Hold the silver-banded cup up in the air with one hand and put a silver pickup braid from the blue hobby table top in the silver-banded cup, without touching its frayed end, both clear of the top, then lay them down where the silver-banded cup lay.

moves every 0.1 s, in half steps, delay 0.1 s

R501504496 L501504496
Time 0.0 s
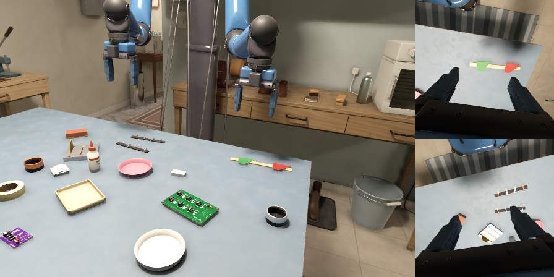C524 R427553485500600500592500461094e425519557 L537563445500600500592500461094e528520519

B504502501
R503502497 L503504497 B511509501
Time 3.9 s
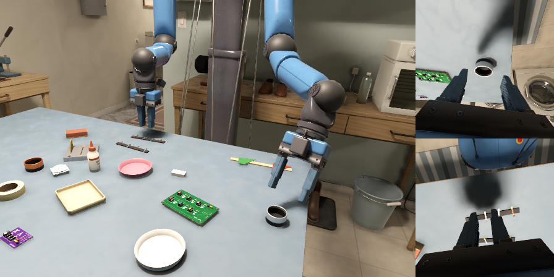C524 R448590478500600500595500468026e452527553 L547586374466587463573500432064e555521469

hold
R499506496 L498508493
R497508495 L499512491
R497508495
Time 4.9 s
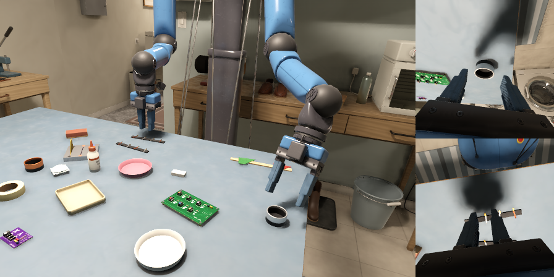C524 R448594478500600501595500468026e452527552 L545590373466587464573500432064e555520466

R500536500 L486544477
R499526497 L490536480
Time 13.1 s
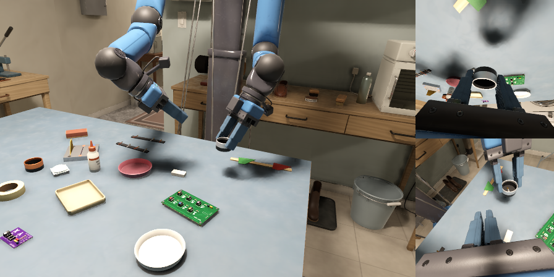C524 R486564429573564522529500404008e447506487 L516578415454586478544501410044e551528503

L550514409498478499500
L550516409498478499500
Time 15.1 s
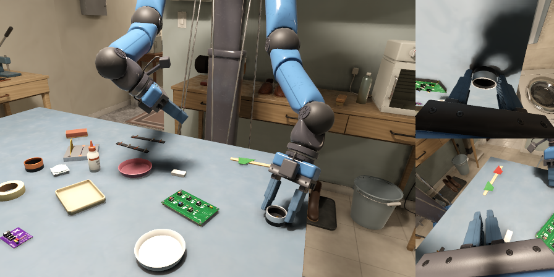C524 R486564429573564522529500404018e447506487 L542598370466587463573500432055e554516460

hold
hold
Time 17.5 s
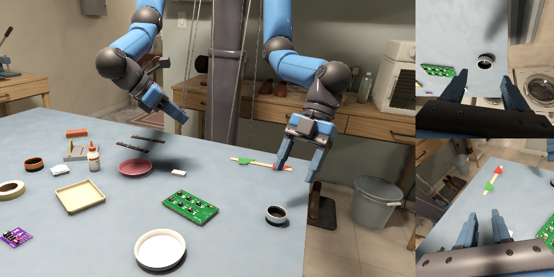C524 R486564429573564522529500404028e447506487 L550577379466587464573500431064e556523474

done
